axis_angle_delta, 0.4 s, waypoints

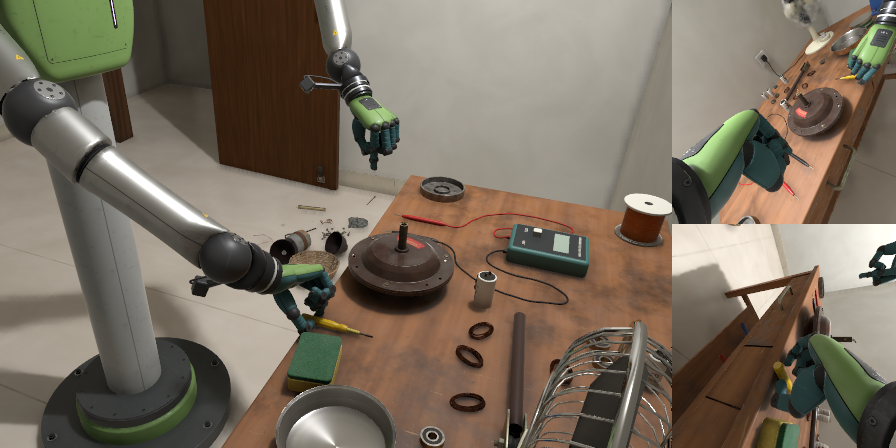R 707 -70 723, 59 11 -80, -20 98 -1, 12, tips 18 28 106, 18 66 108, 6 43 74, -10 40 65, -22 39 59. L 621 251 876, 21 -9 -97, -88 41 -23, 0, tips 21 -44 80, 17 -48 125, 6 -44 75, -10 -40 66, -22 -38 60. Camera 1103 -649 1318, -47 73 -50, 84 54 1

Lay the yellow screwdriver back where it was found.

right position: 0.0 0.0 4.2; gripper: 1.3; thumb: 0.0 0.0 0.0; index: -0.1 0.0 0.0; middle: 0.0 0.0 0.0; ring: 0.0 0.0 0.1; little: 0.0 0.0 0.0
left position: 0.0 0.0 0.0; thumb: 0.0 -0.1 0.1; index: 0.0 0.0 0.0; middle: 0.0 0.0 0.0; ring: 0.0 0.0 0.0; little: 0.0 0.0 0.0
